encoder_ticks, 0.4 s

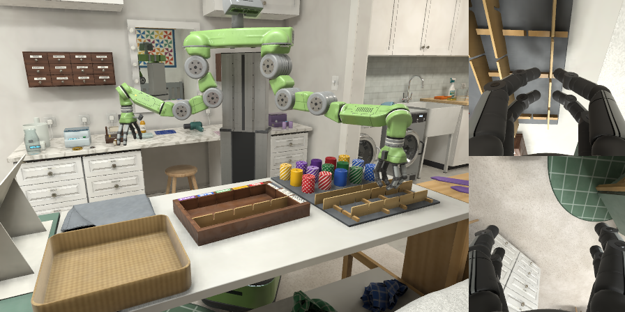R joints 75 -27 84 58 116 153 40, 180 -558 172, 0 0 -100, 100 2 0, 126, tips 18 -74 147, 18 74 147, -18 74 147, -18 -74 147. L joints 59 30 45 16 143 113 -55, 373 676 109, 0 -1 -100, 76 65 -1, 17, tips 18 16 146, 18 -17 146, -18 -17 146, -18 17 146. Torso joints 754. Base. Camera 1583 441 535, -92 -28 -27, -28 96 -1
2899,1736,3003,2710,3365,3788,2504,126,18,-74,147,18,74,147,-18,74,147,-18,-74,147,2717,2394,2563,2228,3680,3330,1417,17,18,16,146,18,-17,146,-18,-17,146,-18,17,146,754,0,0,2048

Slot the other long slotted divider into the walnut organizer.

2898,1736,3002,2710,3365,3788,2505,126,18,-74,147,18,74,147,-18,74,147,-18,-74,147,2736,2458,2465,2224,3713,3264,1428,17,18,16,146,18,-16,146,-18,-17,146,-18,16,146,755,0,0,2048
